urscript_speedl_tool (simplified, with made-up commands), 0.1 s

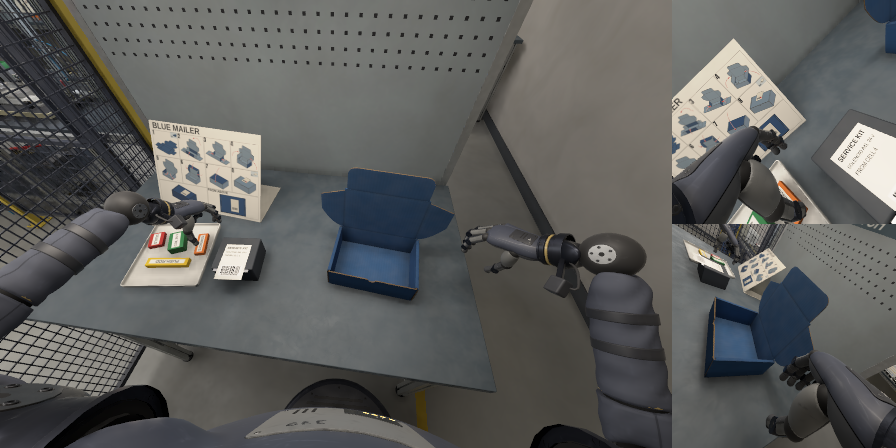R 347 506 304, -11 98 14, -61 -18 77, 50, tips 15 14 125, 21 79 125, 4 79 125, -13 79 121, -27 82 109. L -389 568 437, 1 100 -1, -35 0 -94, 77, tips 15 -1 124, 24 -93 125, 6 -93 125, -10 -40 66, -22 -39 59. Base. Head 4 51. Camera 680, 0 78 63, 100 0 0

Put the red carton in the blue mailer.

right: speedl(in_tool([0.000, 0.000, 0.000, 0.00, 0.00, 0.00]), a=5)
right: rq_move(121)
right: set_thumb([0.000, 0.000, 0.000])
right: set_index([0.000, 0.000, 0.000])
right: set_middle([0.000, 0.000, 0.000])
right: set_ring([0.000, 0.000, 0.000])
right: set_little([0.000, 0.000, 0.000])
left: speedl(in_tool([-0.271, 0.028, 0.026, -0.02, -0.03, -0.85]), a=5)
left: rq_move(50)
left: set_thumb([0.000, 0.000, 0.000])
left: set_index([0.000, 0.000, 0.000])
left: set_middle([0.000, 0.000, 0.000])
left: set_ring([0.000, 0.000, 0.000])
left: set_little([0.000, 0.000, 0.000])
set_base([0.000, 0.000, 0.00])
set_head([0.00, 0.00])
